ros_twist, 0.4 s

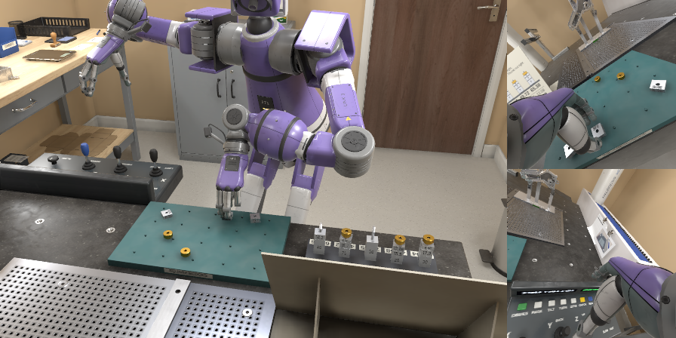R 350 -332 272, 0 0 -100, 95 -30 0, 96, tips 15 -12 123, 21 106 124, 4 106 125, -13 107 122. L 421 95 47, 0 0 -100, -93 -36 0, 32, tips 15 -24 124, 24 -70 125, 7 -70 126, -10 -40 66. Camera 1225 640 695, -76 -44 -48, -50 87 -1

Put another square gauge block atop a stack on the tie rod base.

right_twist: {linear: {x: 0.000, y: 0.000, z: 0.000}, angular: {x: 0.00, y: 0.00, z: 0.00}}
right_gripper: {position: 0.096}
right_thumb: {thumb_x: 0.000, thumb_y: 0.000, thumb_z: 0.000}
right_index: {index_x: 0.000, index_y: 0.000, index_z: 0.000}
right_middle: {middle_x: 0.000, middle_y: 0.000, middle_z: 0.000}
right_ring: {ring_x: 0.000, ring_y: 0.000, ring_z: 0.000}
left_twist: {linear: {x: 0.002, y: -0.001, z: -0.027}, angular: {x: 0.00, y: 0.00, z: 0.00}}
left_gripper: {position: 0.031}
left_thumb: {thumb_x: 0.000, thumb_y: 0.000, thumb_z: 0.000}
left_index: {index_x: 0.000, index_y: 0.000, index_z: 0.000}
left_middle: {middle_x: 0.000, middle_y: 0.000, middle_z: 0.000}
left_ring: {ring_x: 0.000, ring_y: 0.000, ring_z: 0.000}
